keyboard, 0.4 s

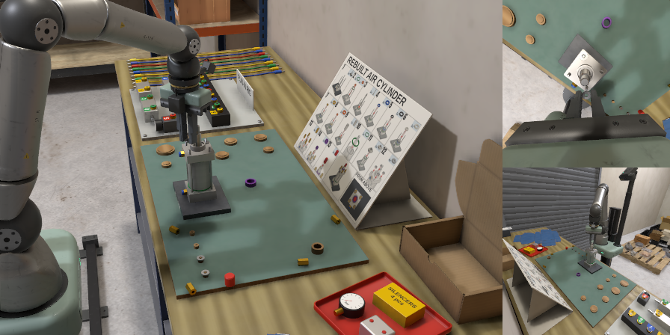R -152 605 1229, -1 100 0, 87 0 -50, 16. Base. Camera 1667, 0 49 87, 100 1 0

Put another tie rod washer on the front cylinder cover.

> d1 f7 w1 x3
